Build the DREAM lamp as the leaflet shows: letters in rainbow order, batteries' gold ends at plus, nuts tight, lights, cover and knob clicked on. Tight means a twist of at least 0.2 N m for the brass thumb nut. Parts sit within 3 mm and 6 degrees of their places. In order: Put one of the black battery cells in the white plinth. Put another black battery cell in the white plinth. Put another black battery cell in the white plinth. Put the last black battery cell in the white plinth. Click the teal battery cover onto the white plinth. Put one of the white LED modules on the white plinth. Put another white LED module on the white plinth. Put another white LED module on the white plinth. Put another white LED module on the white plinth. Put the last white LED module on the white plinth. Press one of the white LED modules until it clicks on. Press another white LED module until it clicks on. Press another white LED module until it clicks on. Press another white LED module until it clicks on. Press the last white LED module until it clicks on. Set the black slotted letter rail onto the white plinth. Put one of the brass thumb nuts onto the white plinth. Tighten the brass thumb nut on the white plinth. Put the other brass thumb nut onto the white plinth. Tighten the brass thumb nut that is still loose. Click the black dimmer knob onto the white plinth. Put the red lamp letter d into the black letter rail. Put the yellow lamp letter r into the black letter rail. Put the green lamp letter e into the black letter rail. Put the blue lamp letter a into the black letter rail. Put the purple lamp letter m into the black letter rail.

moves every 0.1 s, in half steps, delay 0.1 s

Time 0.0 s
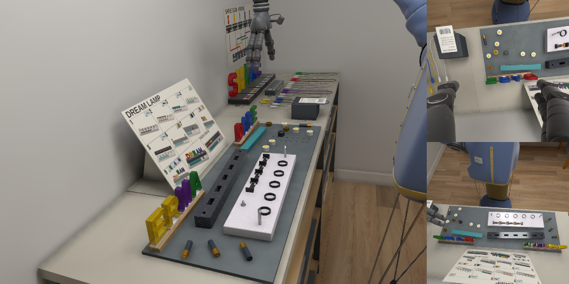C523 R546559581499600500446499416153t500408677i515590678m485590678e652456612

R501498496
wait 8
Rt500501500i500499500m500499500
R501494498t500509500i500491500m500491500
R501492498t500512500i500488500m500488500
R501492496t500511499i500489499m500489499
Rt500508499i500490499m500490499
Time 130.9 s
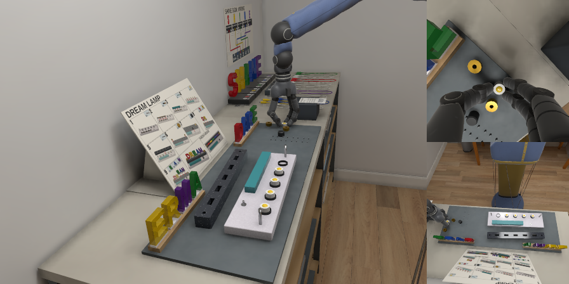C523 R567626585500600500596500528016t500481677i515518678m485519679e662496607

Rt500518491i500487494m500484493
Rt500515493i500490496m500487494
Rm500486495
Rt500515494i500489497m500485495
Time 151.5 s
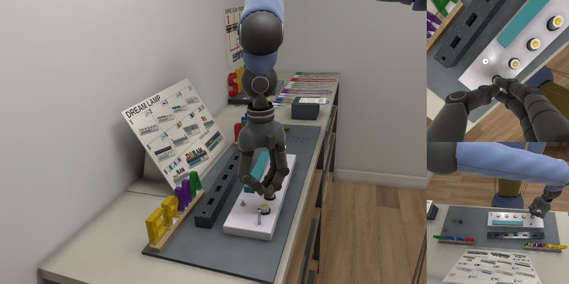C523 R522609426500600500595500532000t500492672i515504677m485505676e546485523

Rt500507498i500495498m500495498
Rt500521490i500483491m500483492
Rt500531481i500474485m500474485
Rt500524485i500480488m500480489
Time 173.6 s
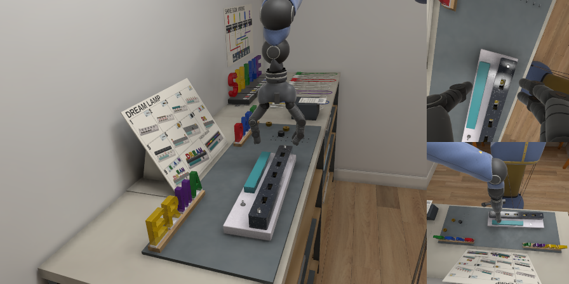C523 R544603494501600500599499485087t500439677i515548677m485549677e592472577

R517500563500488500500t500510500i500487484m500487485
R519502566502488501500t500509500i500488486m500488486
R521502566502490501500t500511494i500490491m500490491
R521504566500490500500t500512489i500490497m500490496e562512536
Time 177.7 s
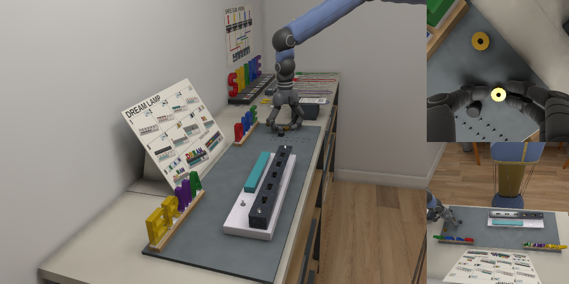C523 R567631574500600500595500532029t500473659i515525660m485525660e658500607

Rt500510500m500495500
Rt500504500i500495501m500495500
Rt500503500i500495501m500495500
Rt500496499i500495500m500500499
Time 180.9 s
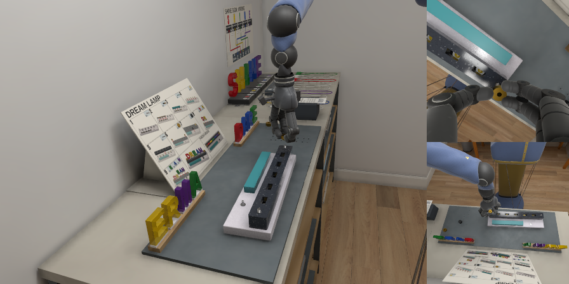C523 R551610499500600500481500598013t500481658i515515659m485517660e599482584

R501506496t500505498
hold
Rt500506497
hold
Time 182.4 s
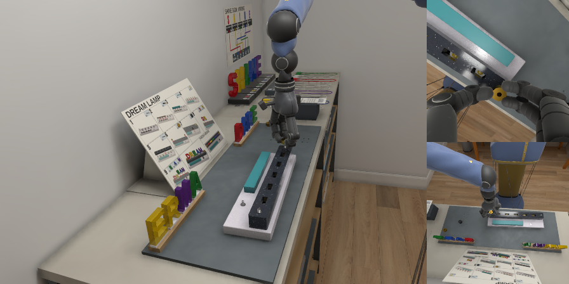C523 R551613499500600502481498598014t500481658i515516659m485517659e596483583

R502508499
hold
Rt500508496i500495498m500491496
Rt500510495i500494498m500490495
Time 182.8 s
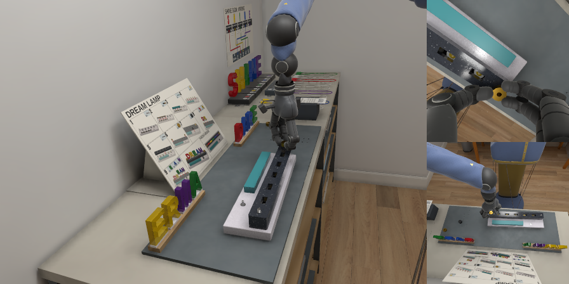C523 R551615499500600502481498598013t500481658i515515659m485517659e596485583

Rt500508496i500496499m500492496
R501498496500504500500t500509495i500495498m500491495
R501498498500522500500t500510495i500494498m500490495
R501498498500546500500t500509495i500495498
R501498498499572502500t500507497i500497499m500492497e509510507
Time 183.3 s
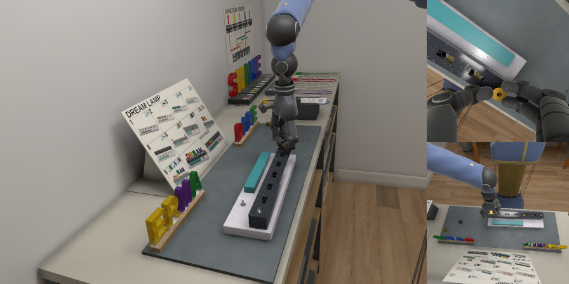C523 R550615499501600502492498600013t500481658i515515659m485517659e596486583

R500498500499590502500t500509495i500496498m500491495
R500498500498598501500t500510495i500495498m500490495
R500498500498598499500t500511494i500494497e515516513
R500498500500598500500
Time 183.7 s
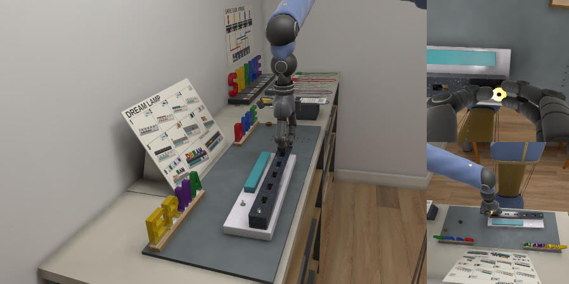C523 R550615499500600500555500584013t500481658i515515659m485517659e598488585

R500498500499598502500e510512507
R500498500499600502500
R500498500500600500500
R500496500500598500500e507512504
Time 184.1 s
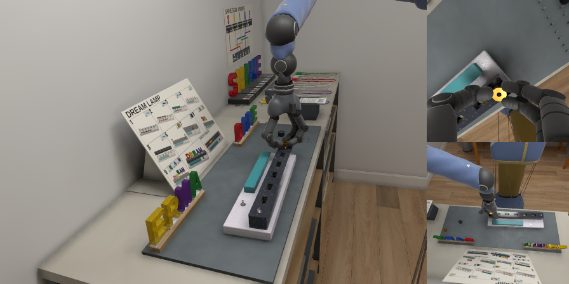C523 R550615500500600500597500526013t500481658i515515659m485517659e599491586

R500496500502598501500
R500496500502598501500
R500496500500598500500e507512504
R501498498500598500500
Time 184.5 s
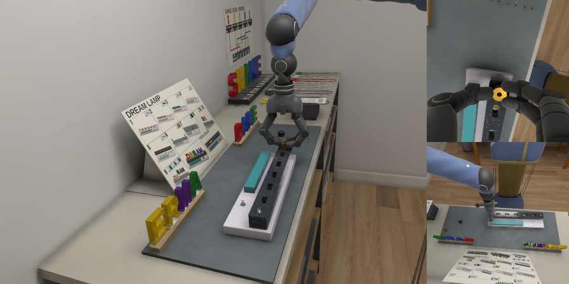C523 R550615500500600500589500455013t500481658i515515659m485517659e600493587

R501496498500598500500
R501496498500598500500e509510507
R501496498500600500500
R501496498500598500500
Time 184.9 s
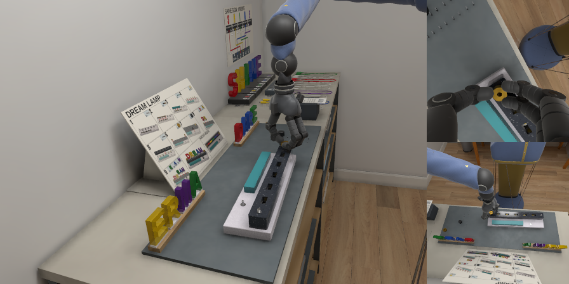C523 R551615500500600500537500407013t500481658i515516659m485518659e600495588

R501496498501600498500e505510504
R501496498501600498500
R499496498502598501500e503508503
R499496498502598501500
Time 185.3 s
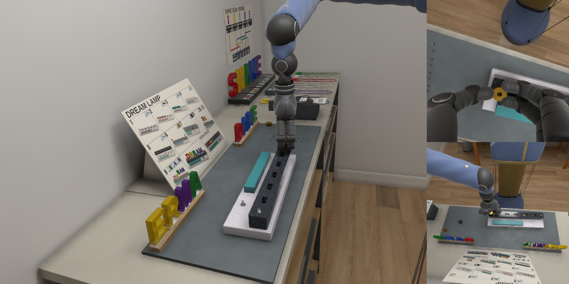C523 R551615500500600500474500403013t500481658i515516659m485517659e601496588

R499496498500598500500e504508501
R501496498500598500500t500509495i500495498
R501496498500600500500
R499496498501598498500t500508495m500491495e507508506
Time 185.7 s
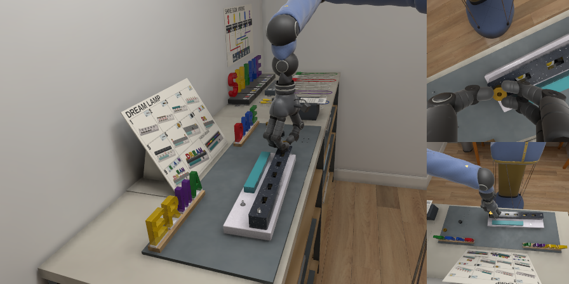C523 R551615500500600500412500453013t500481658i515516659m485517659e601499588

R499496498501586498500t500504498i500498499m500496498e500488500
R501496498500570500500t500500499i500501500m500501500
R501496498500526500500t500499500i500502500m500502500e509494507
R502498501500476500500t500498500i500503500m500503500
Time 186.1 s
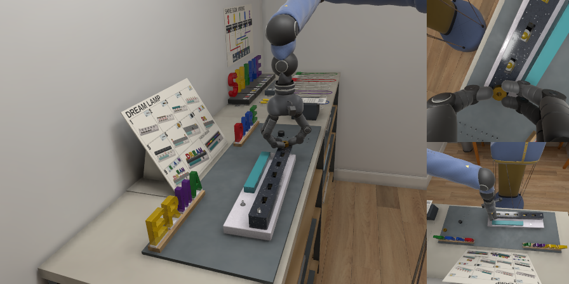C523 R551615499500600500400500505015t500480658i515516659m485518659e600498588

R500496500500436500500t500496500i500504500m500504500
R500496500500414500500e504492501
R500498500500406500500i500502500m500501500
R501498498500406500500e505492504
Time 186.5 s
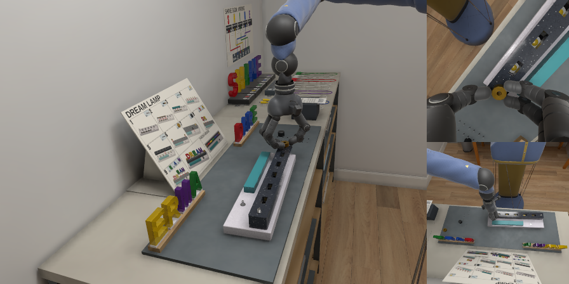C523 R551615500500600500408500460023t500476658i515521659m485522659e600496588

R501498498500406500500
R501496498500404500500e505492504
R501498498500404500500i500501500
R499496498500404500500m500501500e502490501
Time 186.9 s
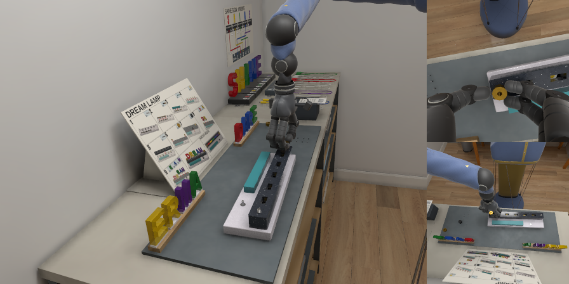C523 R551615500500600500456500410024t500476658i515521659m485522659e600494587

R499498498500404500500
R499496498500406500500m500501501e505492504
R499498496500406500500i500501501
R499496496500404500500e502492501
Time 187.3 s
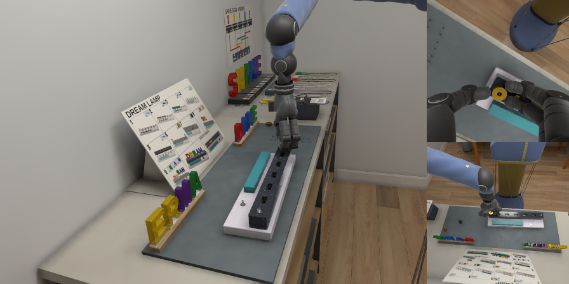C523 R550615500500600500524500403025t500475658i515522660m485523660e599492587

R499498496500404500500
R499498496499404502500e504490501
R499498496499402502500t500500501
R501496496500402500500
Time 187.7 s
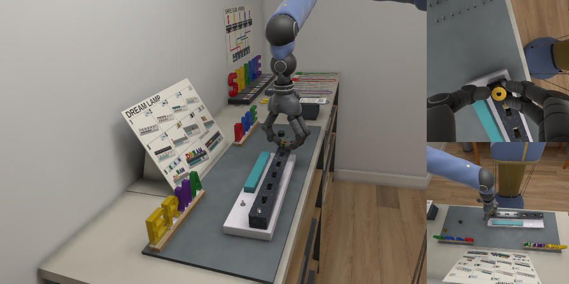C523 R550615500500600500582500443025t500475658i515523660m485523660e599489586

R501498496500400500500e501494498
R501498496500400500500
R501498496500402500500e505490504
R501496496500402500500
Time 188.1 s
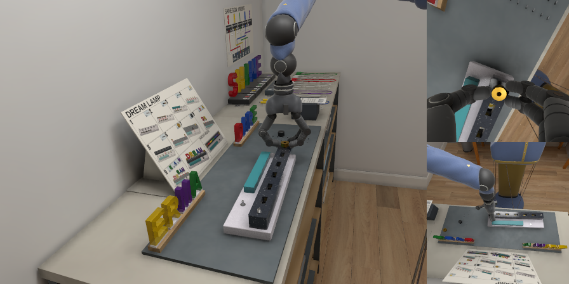C523 R550615500500600500599500512025t500475659i515523660m485523660e598487585

R501496496499400502500e506488502
R504498495500400500500
R504498495500402500500
R504498495500402500500e502496501
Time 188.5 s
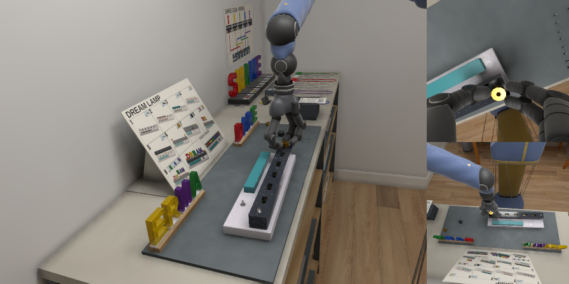C523 R550615499500600500572500569025t500475659i515523660m485523660e597485584

R503496497500402500500
R503496497500400500500e504490501
R502498499500400500500
R502498499498402499500e506490502
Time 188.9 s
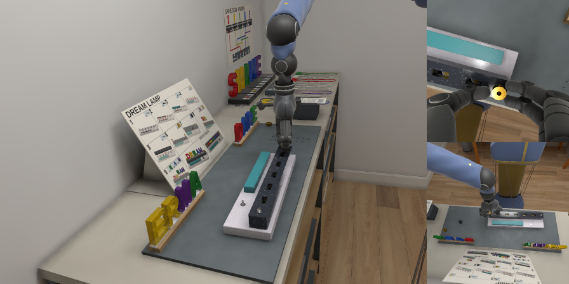C523 R551615499500600500507500600025t500475659i515523660m485523660e597483583

R503498497498402499500
R505496497500408500500t500505500i500495500m500495500
R504498499500424500500e504494501
R502498499500448500500t500505500i500495500m500495500
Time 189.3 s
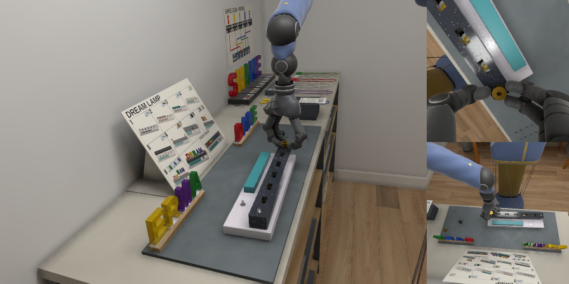C523 R551615499500600500440500580023t500476659i515522660m485522660e597481583

R501496498499474502500t500503500i500500499m500496500
Rt500505496i500494496m500495497
R501498498500500500500t500512491i500488493m500490494
Rt500513491i500488494m500490494
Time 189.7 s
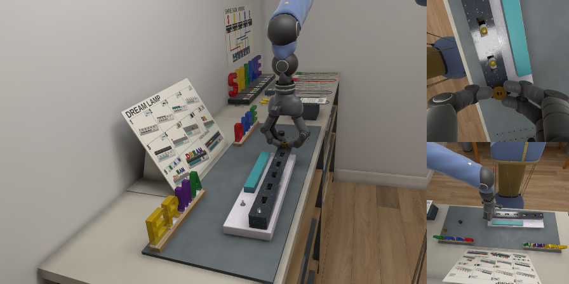C523 R551615499500600500422500563015t500480658i515518659m485517660e597480582

R501496498500512500500t500512493i500489496m500490496
R501494498500534500500t500513493i500488496m500490496
R499494498500560500500t500514492i500488495m500489495e507508506
R499496498500582500500t500516491i500487494m500488494
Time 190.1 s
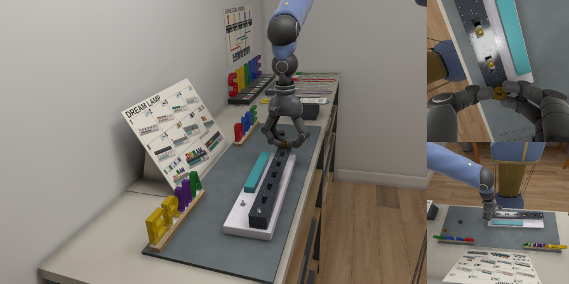C523 R551615499500600500434500575013t500481658i515517659m485515659e597481583

R499496498500594500500t500514492i500488495m500490495e507510506
R499496498501600498500t500512493i500490496m500491496
R499496498501600498500t500511494i500491497m500492497
R498496499502600501500t500510495i500492497m500493497e506514508
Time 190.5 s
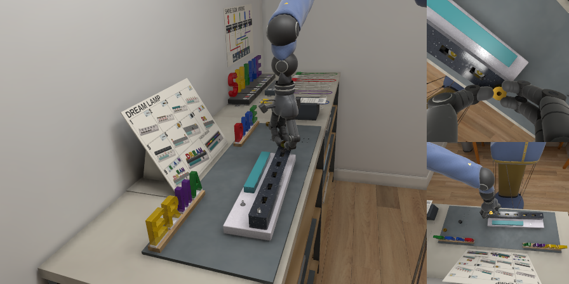C523 R551615499500600499497501600012t500481658i515516660m485515659e597484584

R498496499502600501500t500509495m500494497
R498496499500600500500t500508495i500494497m500495497e505512504
R498498499500598500500t500507496
R498498501500600500500i500494498m500495498
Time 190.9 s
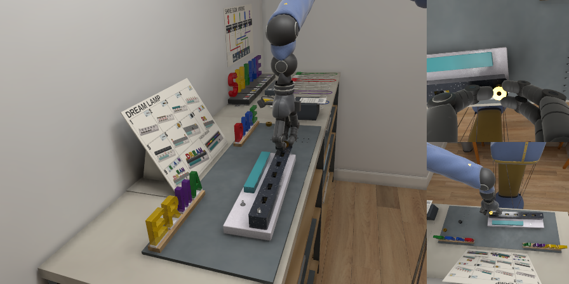C523 R550615499500600500565500576013t500481659i515516660m485516660e598486584

R498496501500600500500i500495498e510514509
R499496502500600500500t500508496
R499496502500598500500e507510504
R499498502501598498500t500507496m500495497
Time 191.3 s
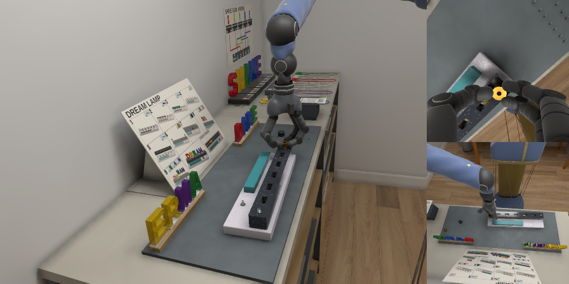C523 R550615499500600500599500513013t500481659i515517660m485516660e598488585

R499498502500600500500
R502496501502600501500e507512506
R502496501502600501500
R502496501500598500500e507510504
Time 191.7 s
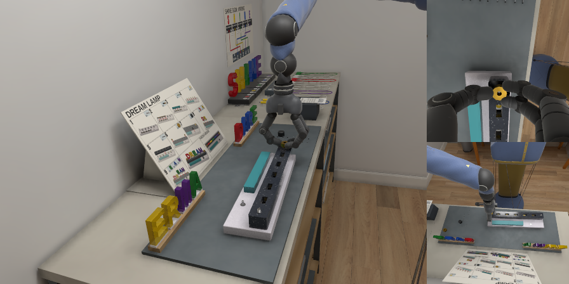C523 R550615500500600500587500451014t500481658i515517660m485516660e599490586

R502496501500596500500
R502496501500594500500
R502496499500596500500t500508496i500493497m500494497e507510504
R502496499500596500500
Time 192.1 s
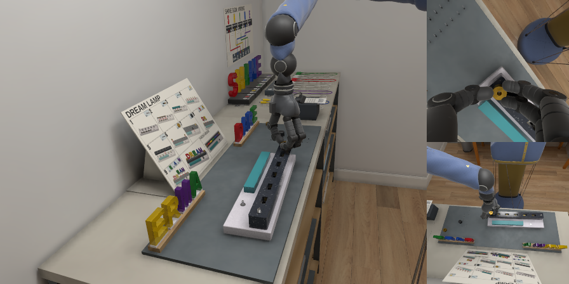C523 R550615500500600500525500403014t500481658i515517660m485516660e600492587

R502496499500594500500
R503496497500594500500e509512507
R503496497501596498500
R503496497501596498500e507508506
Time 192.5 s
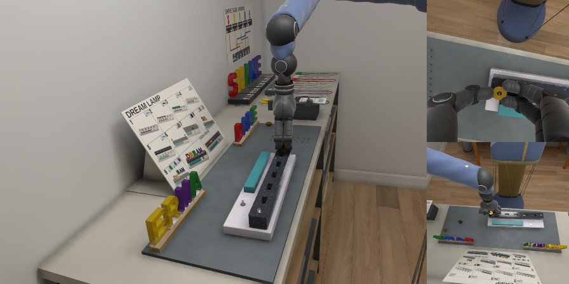C523 R551615500500600500465500406013t500481658i515517660m485516660e600494587

R501496496502594501500
R501496496502594501500
R501496496500596500500e509508507
R501496496500592500500t500505497i500495498m500496498e504496501
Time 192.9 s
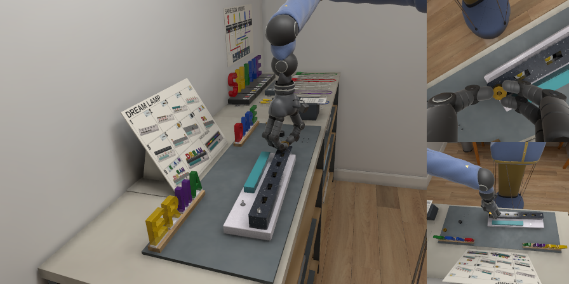C523 R551615500500600500409500459013t500481659i515517660m485516660e600496588

R501496496500580500500t500501499i500499499m500499499e498472493
R499496496500556500500t500499500i500501500m500501500
R501496498500506500500t500498500i500503500m500503500
R501498498500460500500t500498499i500504500m500504500e504494501
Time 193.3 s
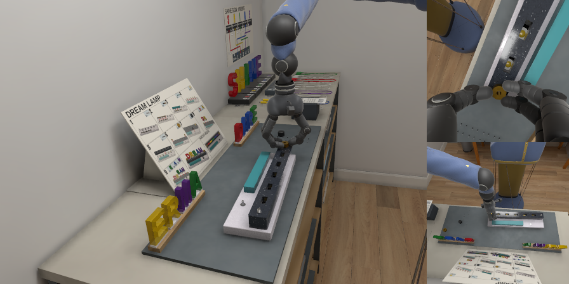C523 R551615500500600500400500507016t500479659i515518660m485517660e600493587

R501496498500428500500t500496499i500505500m500505500
R501496498500412500500i500504500m500504500
R500498500500404500500m500503500e504492501
R500498500500404500500i500501500
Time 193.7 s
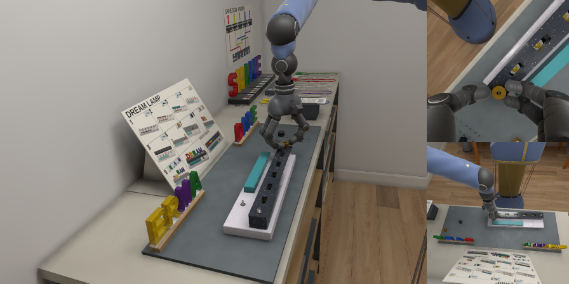C523 R551615500500600500411500454025t500475658i515523660m485522660e599490586

R501496498500404500500t500501500
R501498498500404500500e501492498
R501498498500406500500
R499498498500406500500
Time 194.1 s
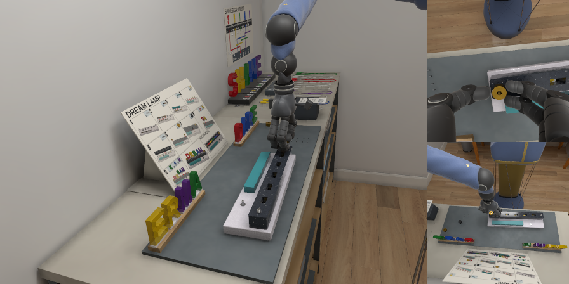C523 R551615500500600500462500407025t500476658i515523660m485523660e599488585

R499498498500404500500e502492501
R499496498499404502500
R499496498499404502500e501490496
R501498496500402500500
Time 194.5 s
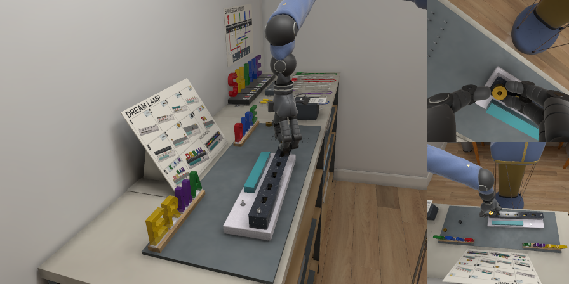C523 R550615500500600500532500405025t500476658i515523660m485523660e598486585

R499498496500404500500
R499498496500406500500e505510505
R501496496500408500500
R501498496499406502500
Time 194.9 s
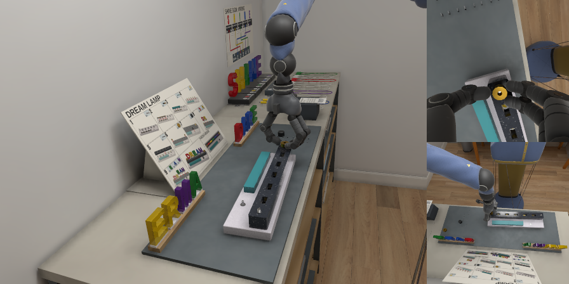C523 R550615500500600500586500448025t500476658i515523660m485523660e598486585

R501498496499402502500e502492499
R502498494500402500500
R502496494500400500500
R501496496500400500500e501492498
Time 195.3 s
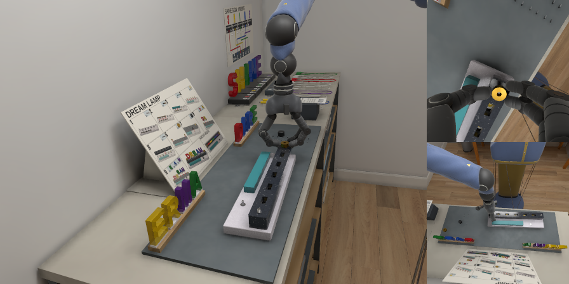C523 R550615500500600500598500518025t500476658i515523660m485523660e597484584

R503496497500402500500
R502498494499402502500e502490499
R504498495499402502500
R503496497500400500500
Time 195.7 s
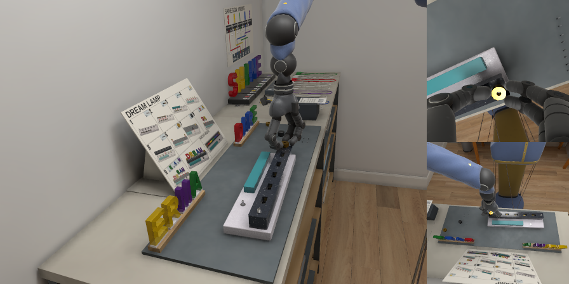C523 R550615499500600500568500573025t500476658i515523660m485523660e597482583

R502496499500400500500e502490499
R502498499500400500500
R503498497500402500500e501490498
R505498497500402500500
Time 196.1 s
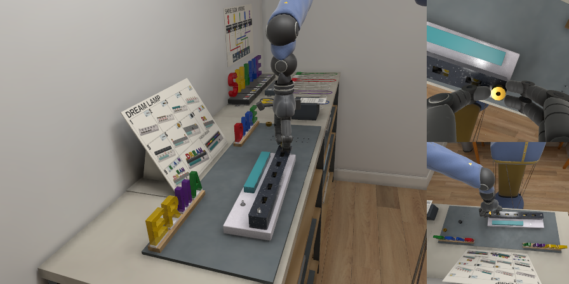C523 R550615499500600500492500600025t500476658i515523660m485523660e596479582

R504498499500402500500t500501500i500498499m500498500e502490499
R502498499500414500500t500505500i500495499m500495500
R501496496500428500500i500495500
R501496496500456500500i500495500m500495500
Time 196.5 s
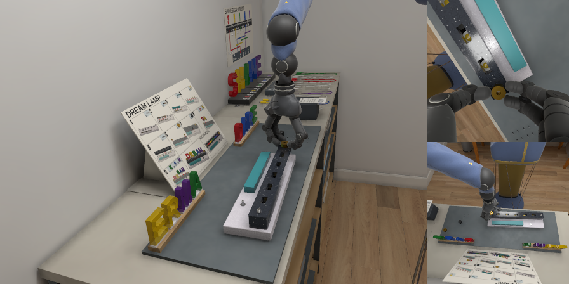C523 R551615499500600500437500577022t500477658i515522660m485521660e596477581

R502498499500482500500t500499500i500499500m500499500
Rt500508495i500494496m500493496
Rt500517490i500487493m500487493
Rt500517490i500487493m500487493
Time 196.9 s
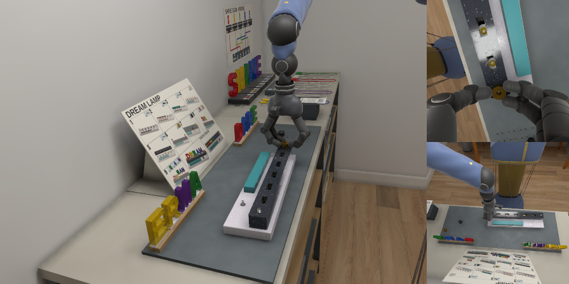C523 R551615499500600500422500563015t500480658i515518659m485517659e596477581

R501496498500518500500t500516491i500487494m500487494
R499496498500542500500t500517491i500486494m500487494e507504506
R499494498500568500500
R499494498500588500500t500516491i500487494e508510509
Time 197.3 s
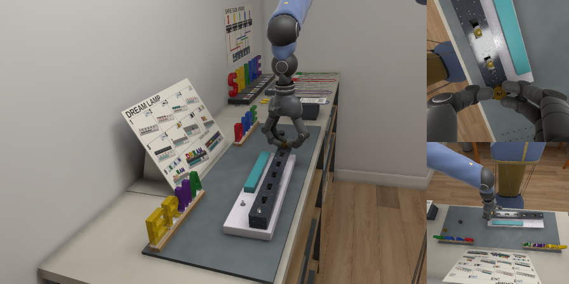C523 R551616499500600500437500577012t500481658i515516659m485515659e596477581

R499496498500598500500t500514492i500489495m500489495
R498496499500600500500t500512494i500491496m500491496
R498496499500602500500t500510494i500492496m500492496e507514506
R498496499502602501500t500510495i500493497m500493497
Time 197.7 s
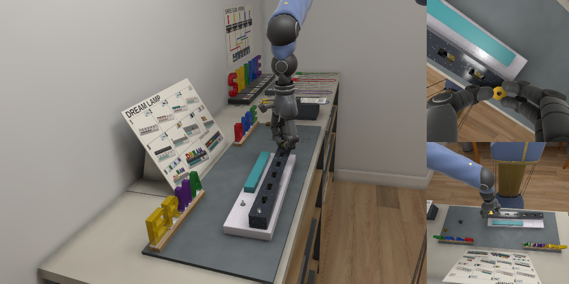C523 R551615499500600499502501600013t500481658i515516659m485515659e597480582

R498496499502600501500t500509495m500494497
R498496499500600500500i500494497e508516509
R498496501500600500500t500508496
R499496502500600500500e510516509
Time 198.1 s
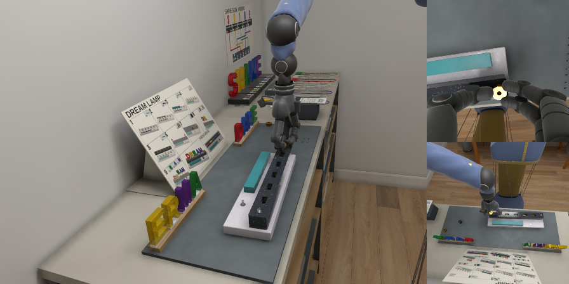C523 R550615499500600500569500573013t500481658i515517660m485516660e597482583

R499496502500600500500m500494497
R499496502500600500500i500494497e509512507
R499496502500600500500
R499496502501600498500
